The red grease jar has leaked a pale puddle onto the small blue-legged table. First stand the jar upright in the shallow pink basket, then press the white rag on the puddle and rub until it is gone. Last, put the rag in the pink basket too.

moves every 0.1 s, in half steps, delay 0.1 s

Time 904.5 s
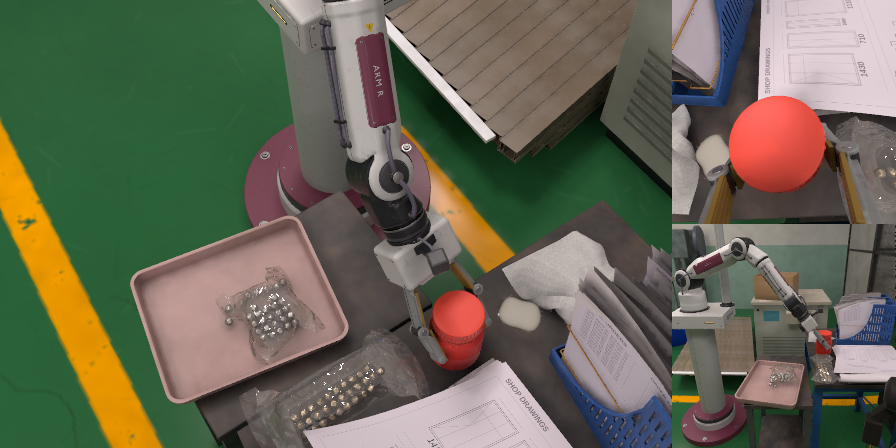C558 R529796383539579453423500436074

R500426500
R500428500
R497444499
hold
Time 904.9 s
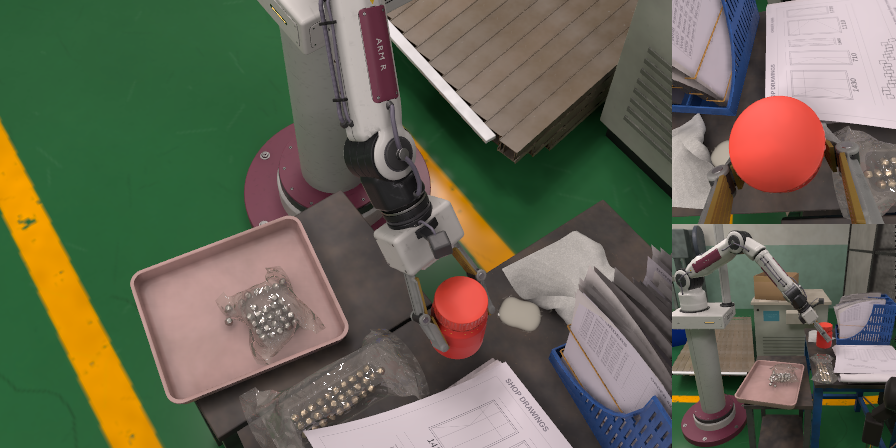C558 R529785383539579452423500436074

R500488500
hold
hold
hold
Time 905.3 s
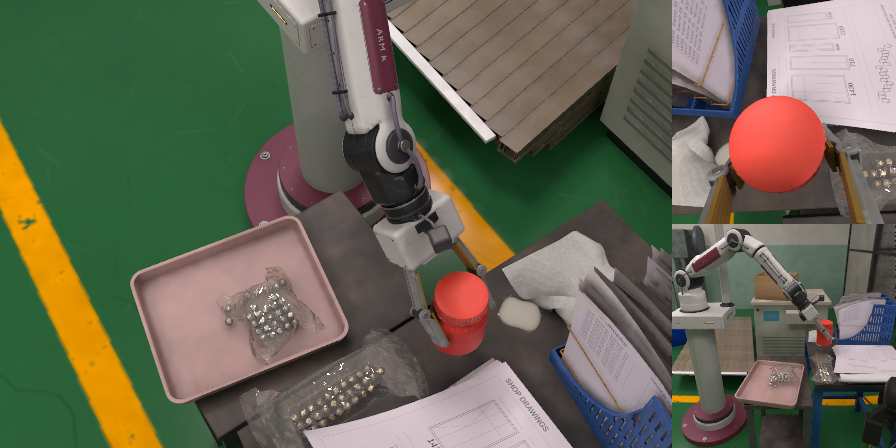C558 R529783383539579453423500436074

R476490500500504500500
R447482500500508500500
R410474499500514500500
R386472501502518499500
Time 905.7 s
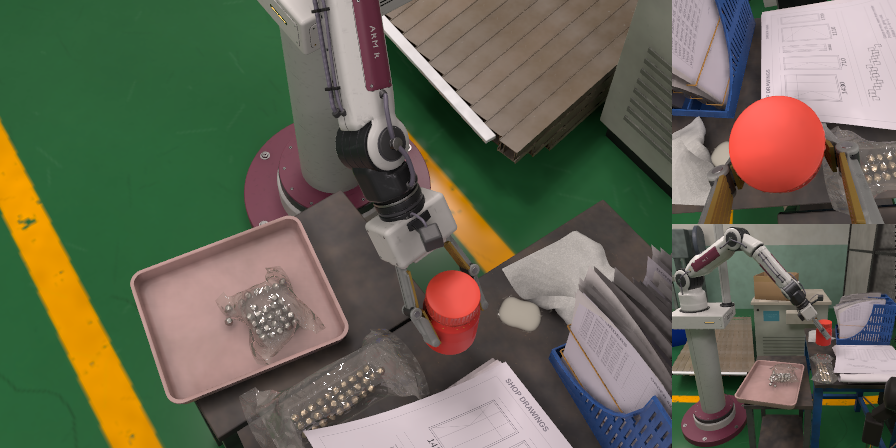C558 R524781383538579451421500438074

R368476500502522499500
R359482500500522500500
R356492502501522502500
R353496501501522502500
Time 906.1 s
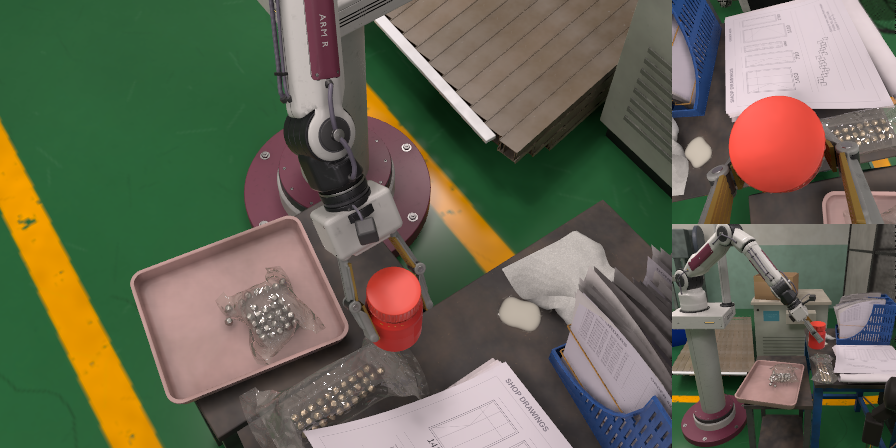C558 R503777382532579448415500448074

R353498501501524502500
R353498501500524500500
R355498500500524500500
R355498500500522500500
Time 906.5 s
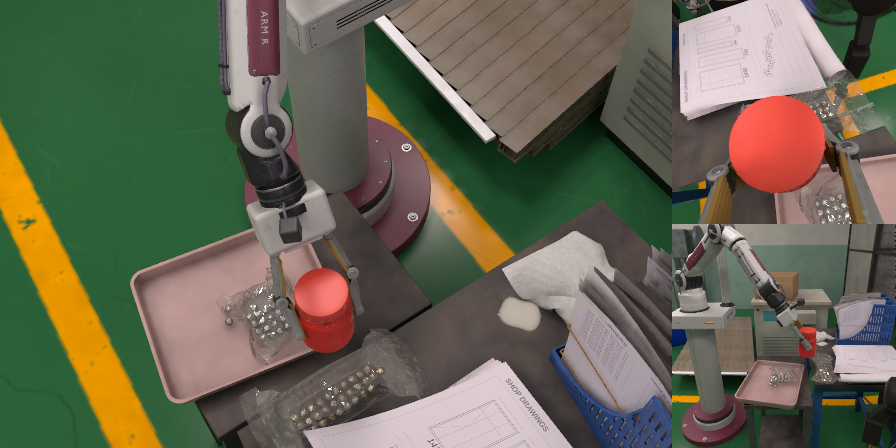C558 R479777382525579444409500460074

R355498500500522500500
R353500501500522500500
R353500501500524500500
R358506501501522502500
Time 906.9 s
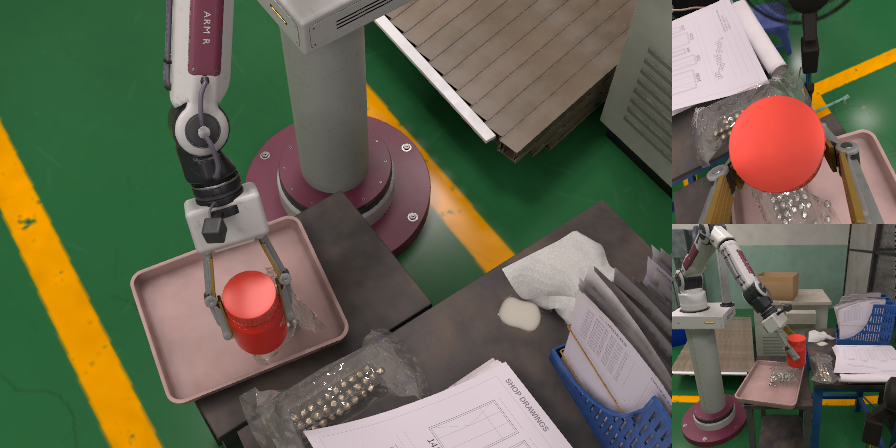C558 R455777382518579442404501471074

R377534501501518502500
R402568501501514502500
R439602501
R470612501
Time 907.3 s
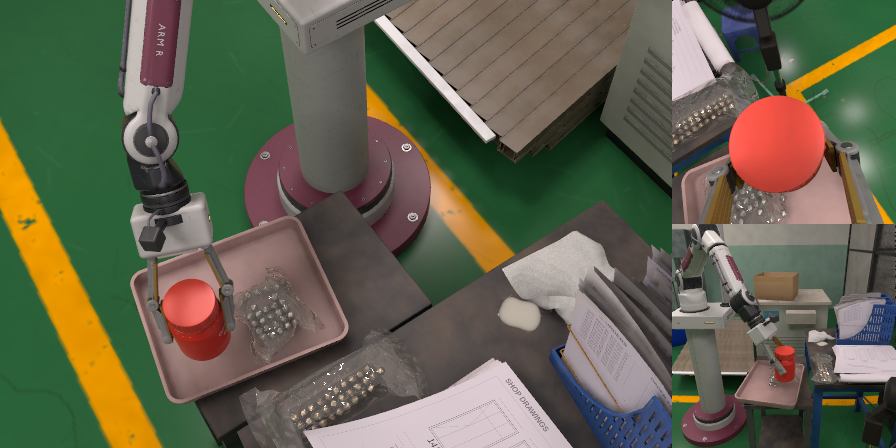C558 R436784382512580441402501481074

R492602501498502501500
R500580500
R501548502
R501524502
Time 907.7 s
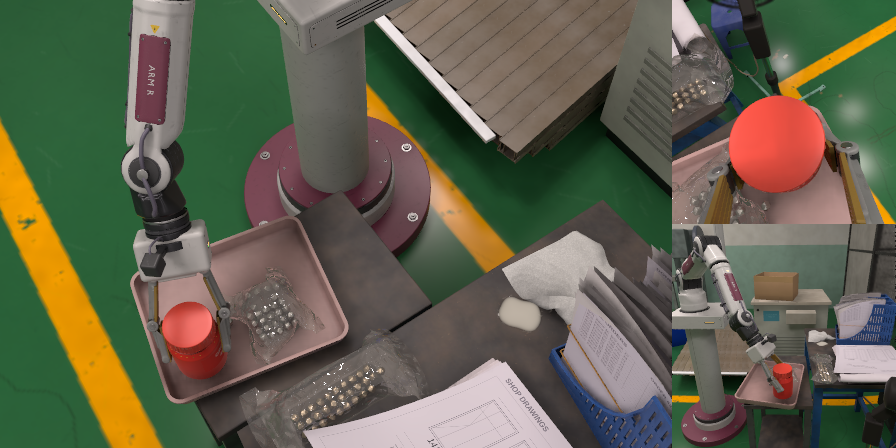C558 R433800382511579440402500482074

hold
hold
hold
hold
